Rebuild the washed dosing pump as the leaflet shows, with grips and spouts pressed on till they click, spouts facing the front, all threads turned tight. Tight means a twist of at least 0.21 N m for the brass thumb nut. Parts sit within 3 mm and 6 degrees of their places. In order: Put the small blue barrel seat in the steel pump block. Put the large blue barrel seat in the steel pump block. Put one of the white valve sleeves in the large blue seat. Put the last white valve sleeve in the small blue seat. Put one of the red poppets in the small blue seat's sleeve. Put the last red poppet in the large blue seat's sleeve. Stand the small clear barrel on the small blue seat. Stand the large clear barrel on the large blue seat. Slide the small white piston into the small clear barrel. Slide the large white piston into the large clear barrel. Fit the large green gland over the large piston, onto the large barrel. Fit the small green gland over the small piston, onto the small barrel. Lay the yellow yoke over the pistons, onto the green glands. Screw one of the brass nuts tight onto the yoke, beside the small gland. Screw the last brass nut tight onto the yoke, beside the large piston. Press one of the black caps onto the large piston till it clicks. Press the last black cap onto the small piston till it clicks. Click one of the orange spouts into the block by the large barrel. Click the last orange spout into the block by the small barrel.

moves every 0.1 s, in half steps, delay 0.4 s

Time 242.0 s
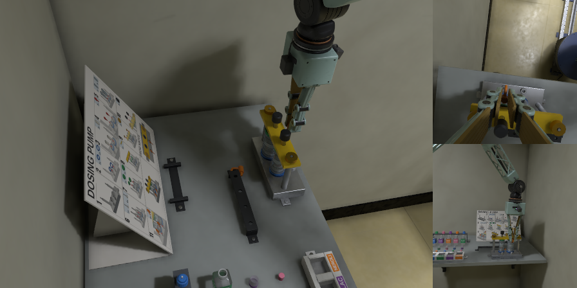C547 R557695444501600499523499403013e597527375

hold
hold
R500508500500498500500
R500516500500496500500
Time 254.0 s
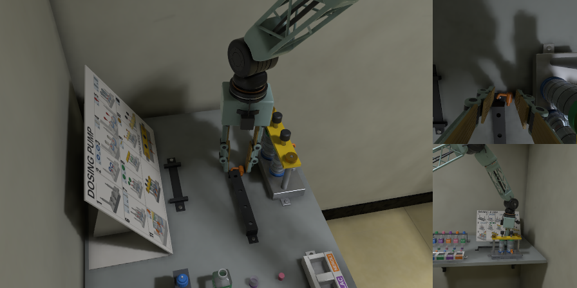C547 R521719431497600493600503505049e573546377

R500500500
hold
hold
hold
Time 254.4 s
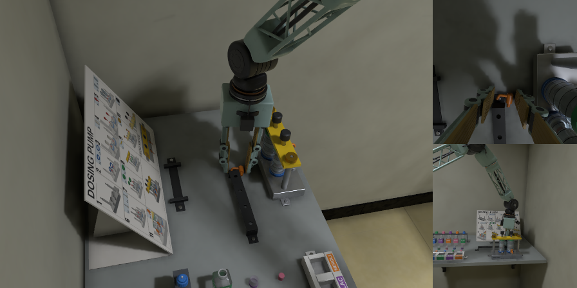C547 R521719431497600493600503505045e573546377

R500482500500500500494
R500464500
R500452500
R500454500500502500500
R502464497497508501500
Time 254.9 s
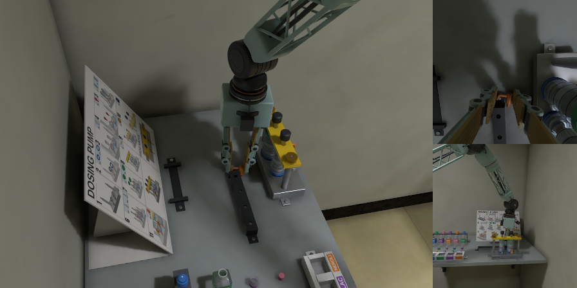C547 R521719431497600493600503505037e573545377

R502474494498516503500
R503484492497520505500
R502486489495524507500
R502486489495530507500
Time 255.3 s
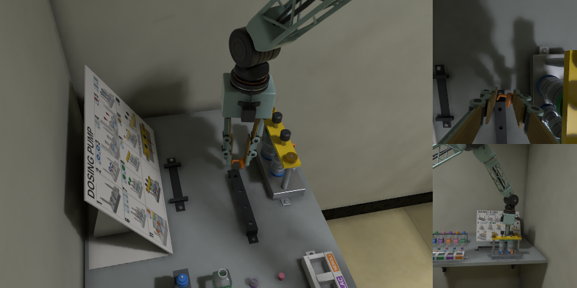C547 R521709431497600493600504504037e576539373

R502486487493532507500
R503484485493536507500
R505482486492540509500
R504480483489544509500
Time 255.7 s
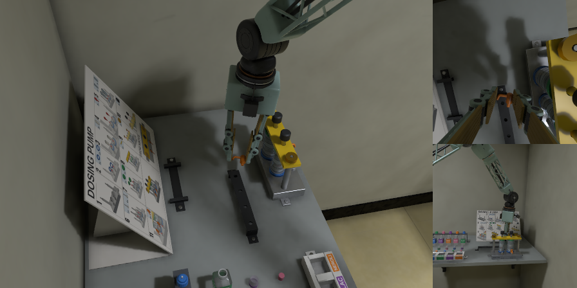C547 R522705429492599492599507487037e580535372

R504478483486546510500
R504478481484546509500
R505478482484546509500
R505478482483546510500
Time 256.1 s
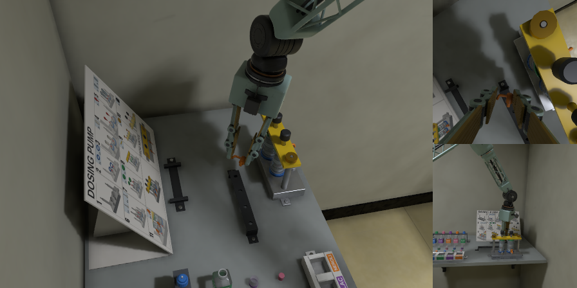C547 R522701426482598491588512454037e585530370

R505480482482544509500
R505478482480544508500
R505480482480544508500
R505480482479544510500
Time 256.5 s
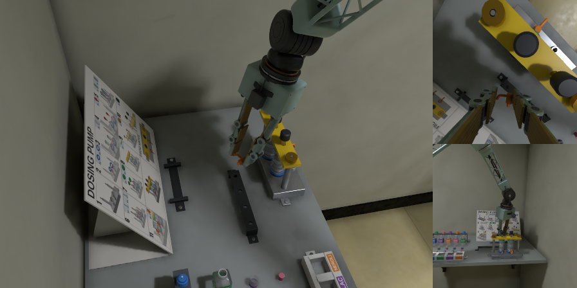C547 R523697422473596489568511427037e591525369

R504478481477542509500
R504478481475542507500
R504478483474542506500
R505478482473540508500
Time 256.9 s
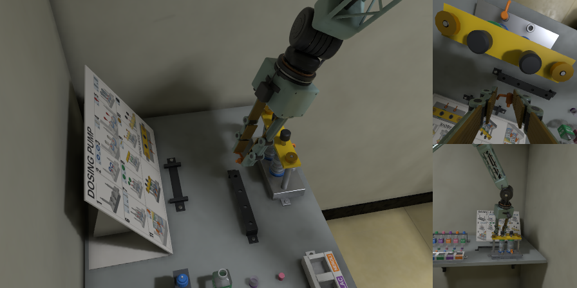C547 R524692418463592487538503408037e596521368

R505478482473540508500
R505480482471540507500
R505480482471538507500
R504482481468538507500
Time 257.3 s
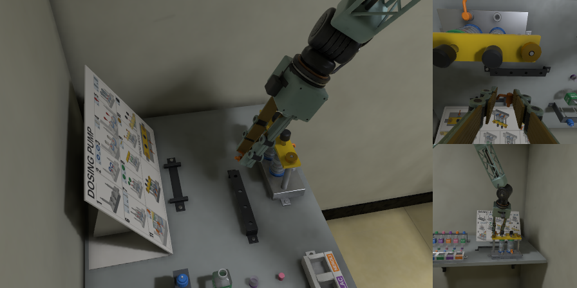C547 R525687413452586485502484401037e602518367

R504484481468538507500
R505490482467536506500
R505494482467536506500
R505498482467534506500
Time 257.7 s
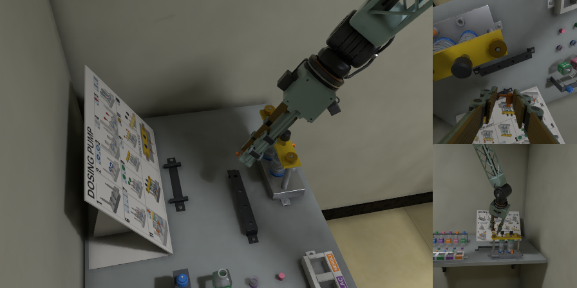C547 R526682409443580483474462411037e606516366

R505500482464534507500
R505500482462532506500
R502498482462532506500
R504498481462530506500
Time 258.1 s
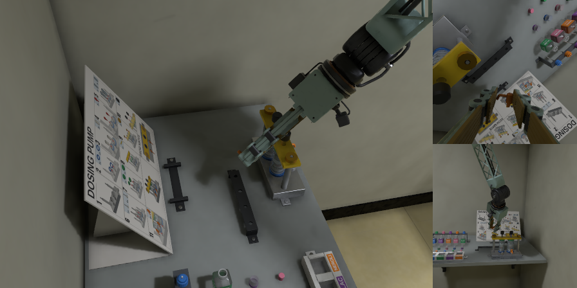C547 R527681406435574482455444431037e609516368

R505498482462530506500
R505500482461530504500
R505504482459528506500
R505512482459526506500
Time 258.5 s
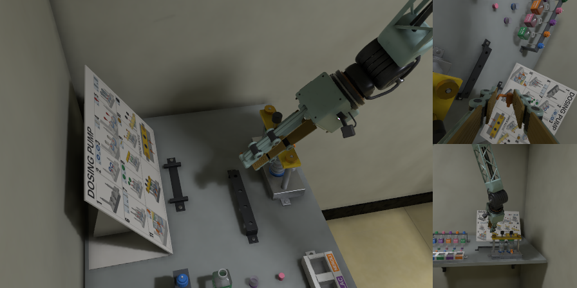C547 R528680401427565480443425467037e611518372

R505520482458526505500
R505520482458524505500
R505522482456524504500
R504522481456522504500
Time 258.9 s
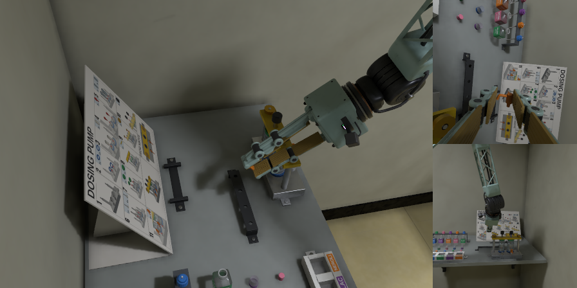C547 R529681397421557479441419500037e613523378

R504522481456522504500
R505522482455520505500
R505520482455520505500
R505522482453518504500
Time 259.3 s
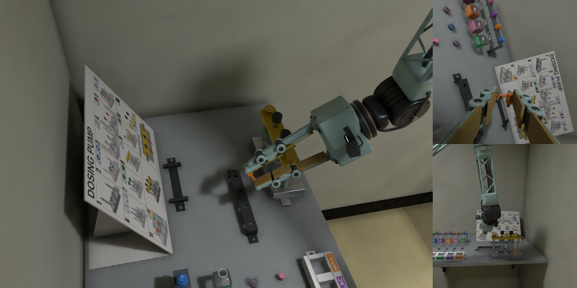C547 R530686393414547478448425541037e612531387

R505524479453516504500
R505532482453514504500
R504540483453514504500
R505540486458512505500
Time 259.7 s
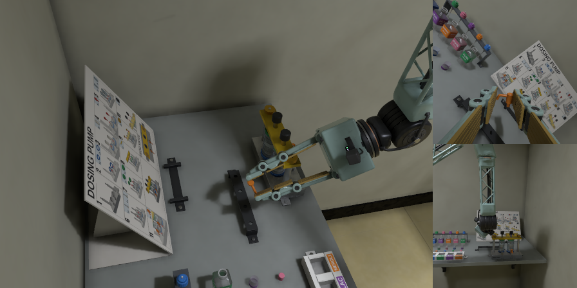C547 R531690389410538478458441569037e612542396

R505534486463510504500
R505528486467508502500
R502526487470506501500
R502526489474504502500
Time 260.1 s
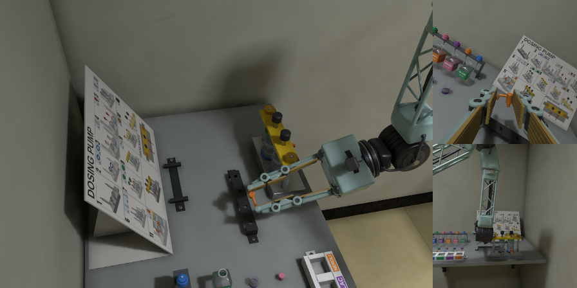C547 R533698385406526477470471591037e611558407

R503524492477504501500
R502528494484504501500
R499528497
R500520500498500499500
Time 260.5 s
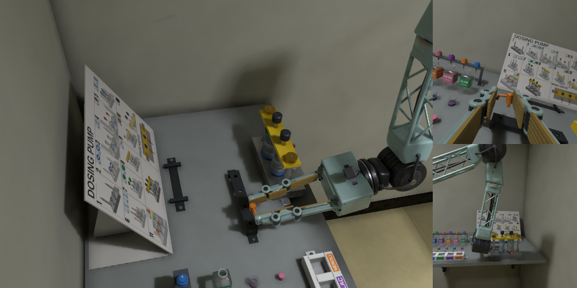C547 R533704382405520477475491596037e610571414

hold
hold
hold
R498506499
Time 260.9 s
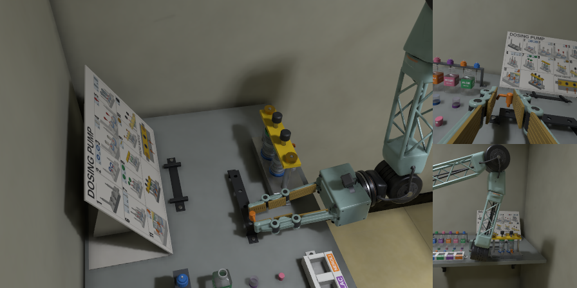C547 R533709382404516477477500597037e609579417

R497512501
R499512502
R501510503
R502508501
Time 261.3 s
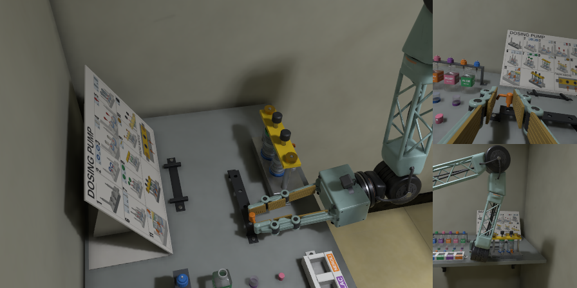C547 R534710382404518477477500597037e609578417

R500508500
R500510500
R502508501
R502504501
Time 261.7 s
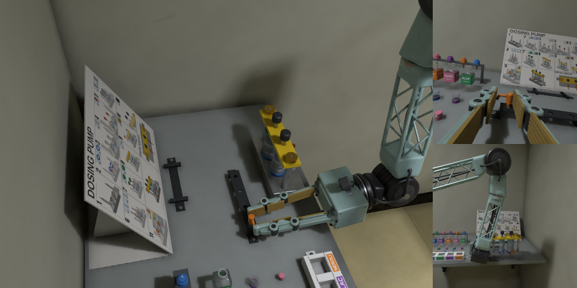C547 R533712382404517477476500597037e609581418

hold
hold
R500500500500500500513
hold
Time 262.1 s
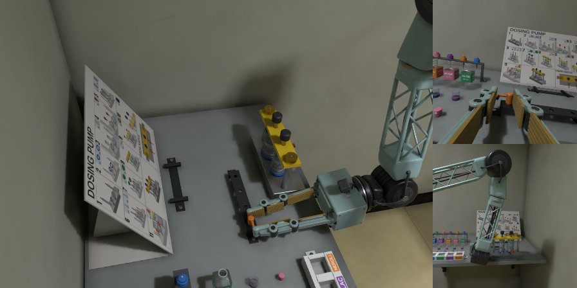C547 R533714382404517477476500597037e609583419

hold
hold
hold
hold
R503498499
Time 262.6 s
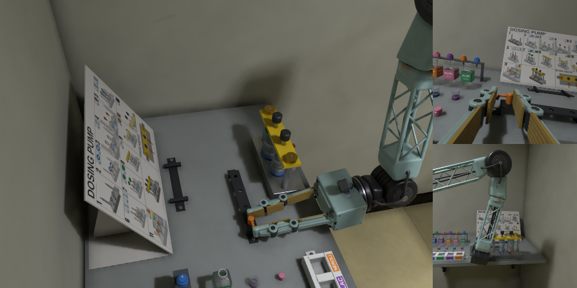C547 R533714382404517477476500597041e609583419

R506484502
R511468502501500496500
R511464502505500486500
R511468502508500478500
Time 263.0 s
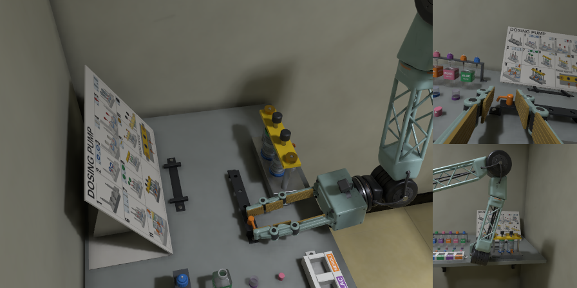C547 R533714382404517477476500597050e609583419

R508474503513498477500
R504476501520494478500
R500478500530488474500
R498480499538484473500
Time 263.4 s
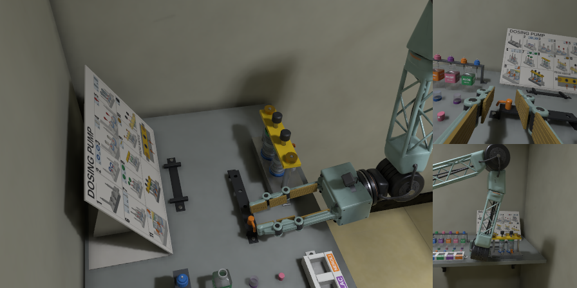C547 R535708382405524478477500597050e611568413

R494484501542482471500
R491490499543478469497
R485496497542474468500
R482498498540472470493
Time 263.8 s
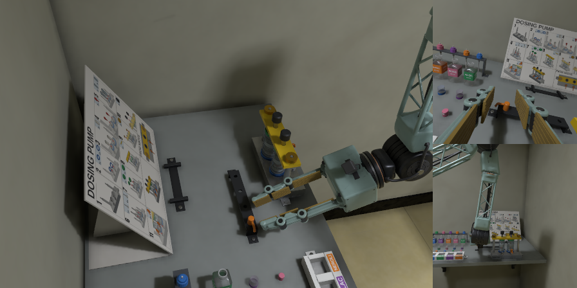C547 R536702383414546479468483593050e610545398

R480500498539470471500
R478500497538468470496
R481502496536466469500
R488500496535466471495
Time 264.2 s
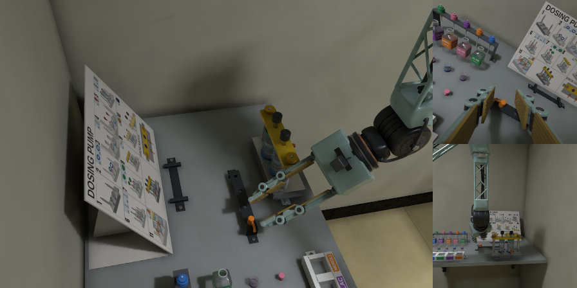C547 R534701382428566482449467580044e603527378

R493500500528466473500
R493500500524466475500
R494502501521470476497
R496502499519472479500
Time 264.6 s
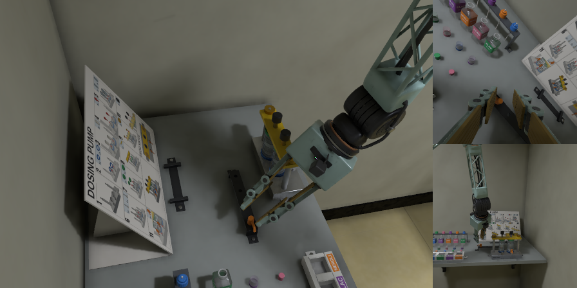C547 R530701382450586487422462549034e595517361

R498504499515474481500
R498508499512474482500
R498508499512474482500
R500508500511474481500
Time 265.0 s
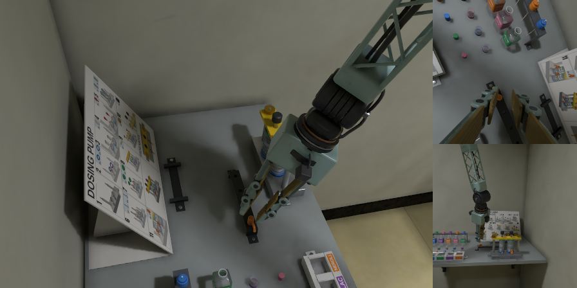C547 R529701382468594492407470523031e589514352

R501508498511474481500
R503508499509470480500
R501508498509470480500
R502506501508474481500
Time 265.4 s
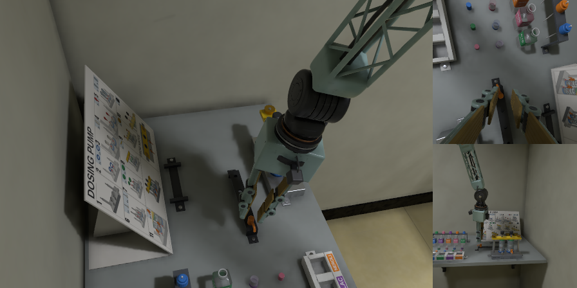C547 R528703382480598495402480504031e583515348

R502502501506480485500
R503502502503488492500
hold
R501500498
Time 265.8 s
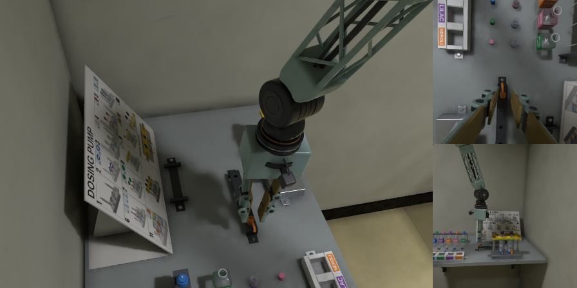C547 R529704382496600499402496479031e576517344

hold
hold
hold
R500512500500496500500
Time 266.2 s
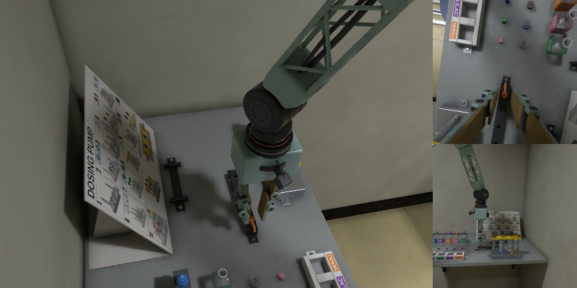C547 R529704382499600500403499474031e575518344

R499524502500492500500
R499534502500492500500
R500532500
R500526500
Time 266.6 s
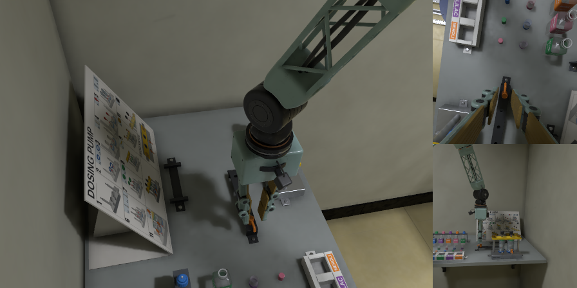C547 R529706382500600500404500472031e574518344

R500514500
R500504500
R500502500
hold
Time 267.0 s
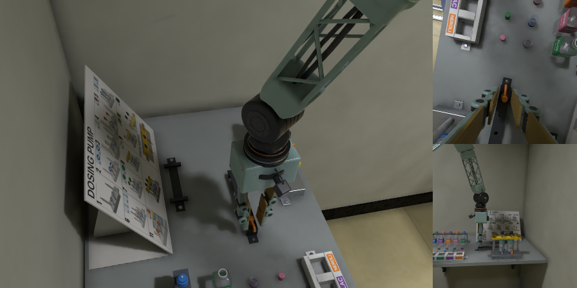C547 R529712382500600500405500470031e571523347

R500500500500500500477
hold
hold
hold
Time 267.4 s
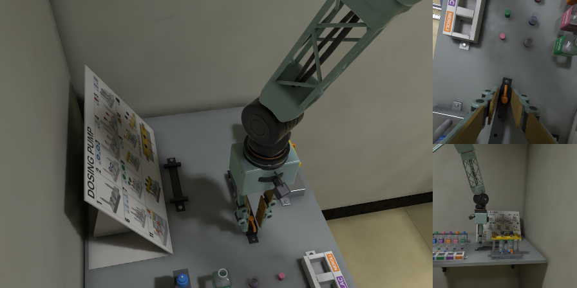C547 R529713382500600500405499470031e570523347

hold
hold
hold
hold
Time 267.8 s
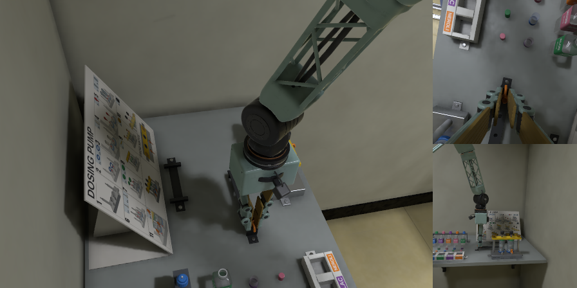C547 R529713382500600500405499470014e570523347

R500480500
R504456505500496500500
R516434523500480500500
R528424541498462499500
R537418552498452499500
R541418557499448497500
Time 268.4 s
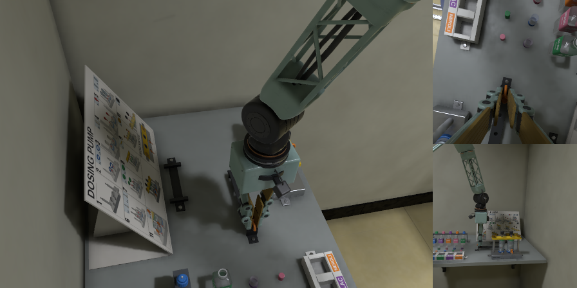C547 R529706383499600500406499466013e573520345

R541420560502446497500
R538422560502446497500
R541424560501444498500
R543432561499442497500
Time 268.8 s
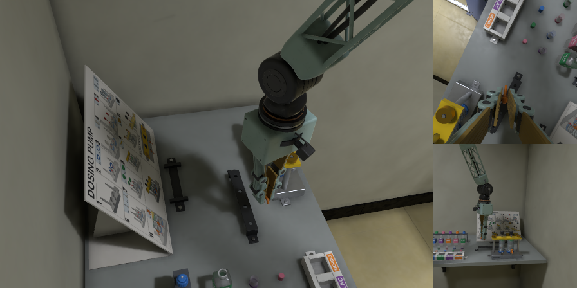C547 R537688395499600499425499434013e587511344

R543444564502442497500
R543458564502442497500
R542472563501442498500
R542490563501444498500
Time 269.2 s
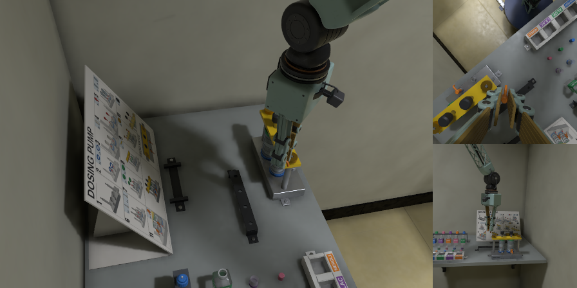C547 R545674406499600499455499411013e599505343

R537530555501452498500
R530568545504460498500
R520596531504472498500
R511602515503484499500
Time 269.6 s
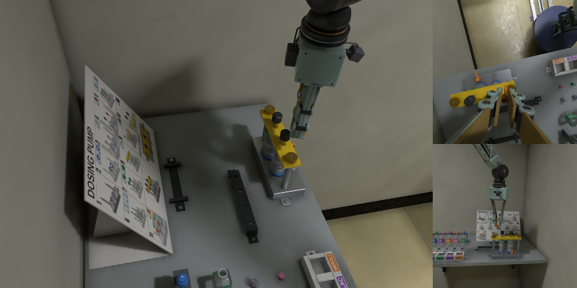C547 R555667420499600499497499400013e606504348

R506606509504492501500
R503600507504494501500
R502578504
R502552501
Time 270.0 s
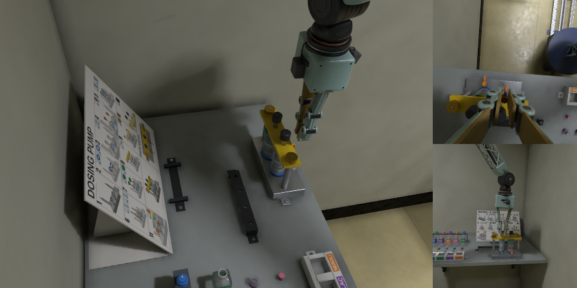C547 R560685427500600498520498402013e602514361

R501524498
hold
R499500497
hold
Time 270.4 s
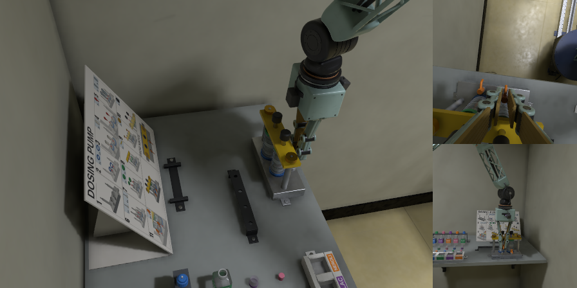C547 R560702428500600500523500403013e597522369

hold
hold
R500508500
R500516500
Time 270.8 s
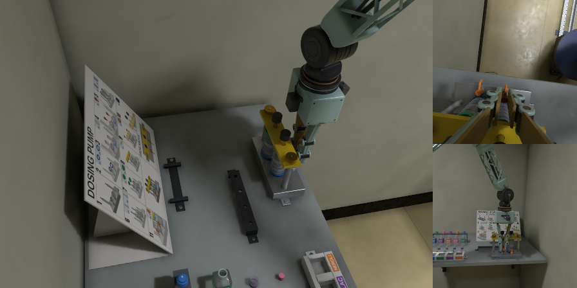C547 R560703428500600500523500403013e597523370

R500520500
R500516500
R500514500
R500514500
hold
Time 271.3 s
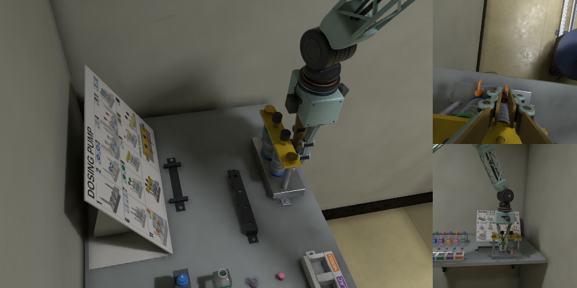C547 R560706428500600500523500403013e596524371

R500502500
hold
hold
R498500499500500500510
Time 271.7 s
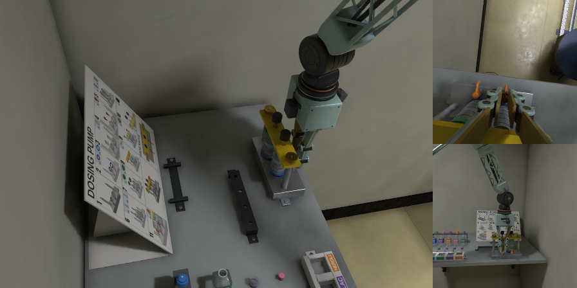C547 R560709428500600500523500403014e595526372

R498500499500500500508
hold
hold
hold
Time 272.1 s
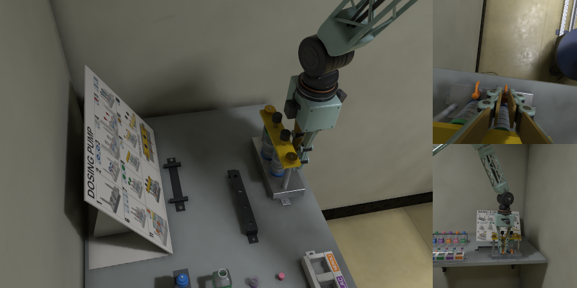C547 R560709428500600500523500403013e595526372

hold
R502494501
R502480501
R500472500
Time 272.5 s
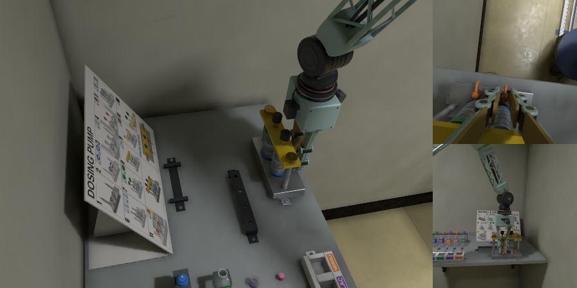C547 R560709428501600500523500403022e595526372

R498472499
R500484500
R500494500
hold
